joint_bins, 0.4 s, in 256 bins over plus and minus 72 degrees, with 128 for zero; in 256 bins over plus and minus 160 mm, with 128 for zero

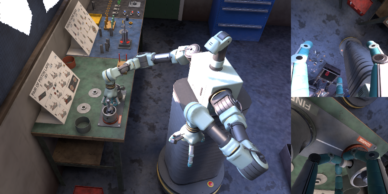R joints 57 37 -53 81 104 -112 -2, 568 -245 52, 5 17 -98, 30 94 18, 12, tips 0 -3 129, 17 8 131, -18 8 131. L joints 137 73 -99 123 -117 147 -48, 305 368 385, 0 0 -100, 72 -70 0, 142, tips 0 82 147, 71 -41 147, -71 -41 147. Torso joints 389. Base. Camera 660 926 1390, -18 -65 -73, -97 25 2

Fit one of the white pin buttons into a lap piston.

125 129 132 128 128 134 122 0 128 128 128 128 128 128 128 128 128 128 128 128 128 128 128 128 255 128 128 128 128 128 128 128 128 128 128 128 128 128
